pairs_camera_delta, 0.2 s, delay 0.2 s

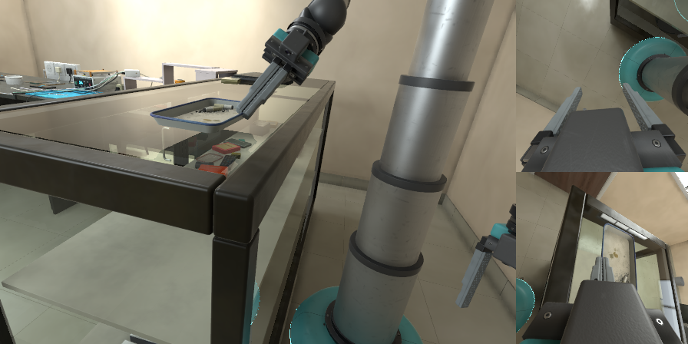R -17 -97 436, -59 76 -26, -80 -60 3, 1. L 341 217 415, -19 95 26, -29 -31 91, 78. Camera 1048, 8 -92 -38

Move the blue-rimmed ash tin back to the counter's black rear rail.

R: position x=+15 y=+16 z=-12 rotation rx=-0.1 ry=-0.1 rz=+0.0 grip=-1 | L: position x=+0 y=+0 z=+0
